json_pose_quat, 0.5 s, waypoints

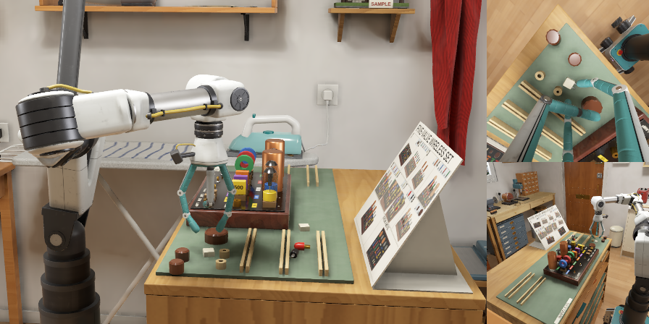R 427 -282 70, 0 -1 -100, -24 97 -1, 59, tips 0 54 154, 24 13 199, -23 13 200. Base. Camera 610 -1574 527, -8 97 -23, 100 9 1
{"arm": {"position": [0.427, -0.282, 0.070], "rotation": [0.002, 0.123, -0.992, 0.006], "gripper": 0.059, "thumb": [0.000, 0.054, 0.154], "index": [0.024, 0.013, 0.199], "middle": [-0.023, 0.013, 0.200]}, "base": [0.000, 0.000, 0.000]}

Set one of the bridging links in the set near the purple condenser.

{"arm": {"position": [0.426, -0.283, 0.026], "rotation": [-0.001, 0.123, -0.992, 0.002], "thumb": [0.000, 0.053, 0.154], "index": [0.023, 0.013, 0.199], "middle": [-0.024, 0.013, 0.200]}}
